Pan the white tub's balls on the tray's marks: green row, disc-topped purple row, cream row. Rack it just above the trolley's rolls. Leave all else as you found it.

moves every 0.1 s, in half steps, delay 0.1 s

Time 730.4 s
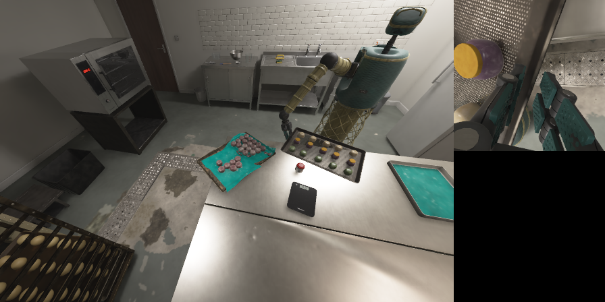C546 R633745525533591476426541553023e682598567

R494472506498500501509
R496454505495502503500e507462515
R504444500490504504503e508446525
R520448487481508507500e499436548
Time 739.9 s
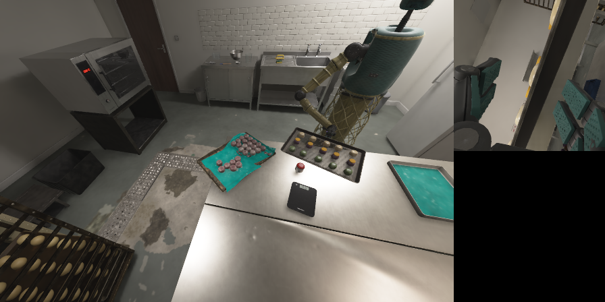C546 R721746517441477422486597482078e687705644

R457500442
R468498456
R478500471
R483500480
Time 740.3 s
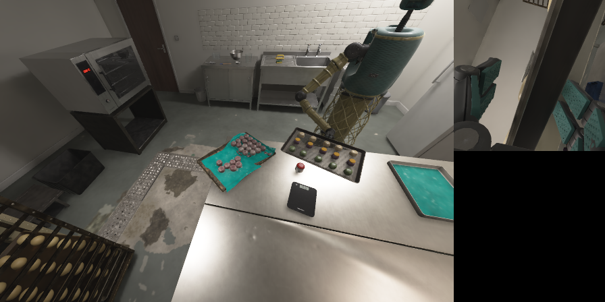C546 R713747506441478422486597482078e686704638

R488498484
R494500490
hold
hold
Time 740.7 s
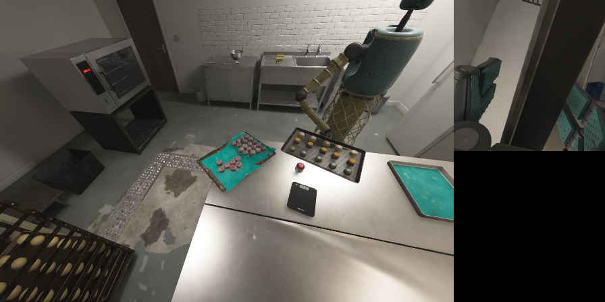C546 R711746503441478422486597482078e685703636

hold
hold
R499500498
R497500495
R496498493
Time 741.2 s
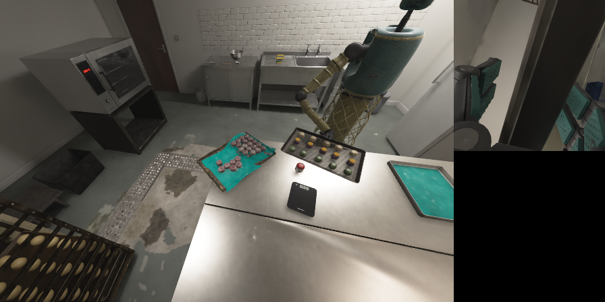C546 R710747502441478422486598483078e685703636

R496498493
R496500493
R496500493
R500500500
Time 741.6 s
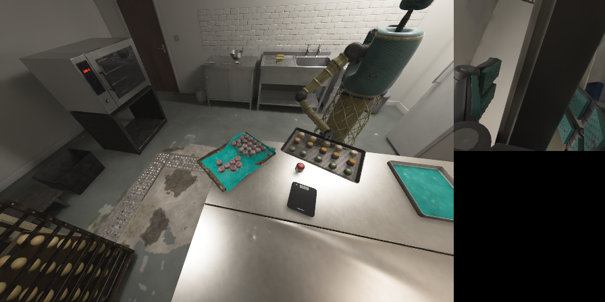C546 R710747501441478422486598483078e685703636

hold
hold
hold
hold
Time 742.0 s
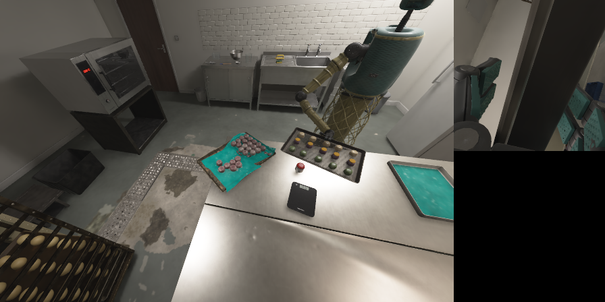C546 R710747501441478422486598483078e685703636

hold
R502498499501500497482
R501498502501500497466
hold
R500500500
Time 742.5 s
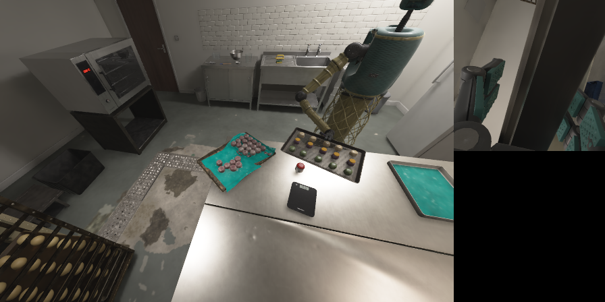C546 R710747502441479422488598483050e685703636

hold
hold
hold
hold
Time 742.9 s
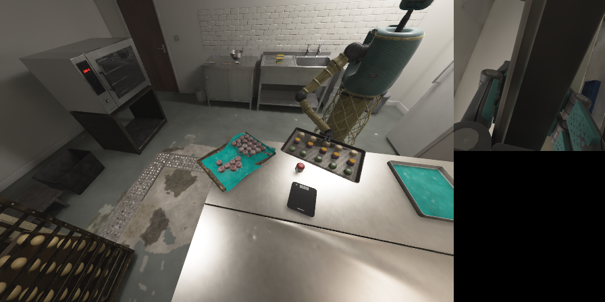C546 R710747502441480422488598484046e685703636

hold
R502488499495500503500
R502480499494500506500
R502472499493500507500
R500468500489500509500
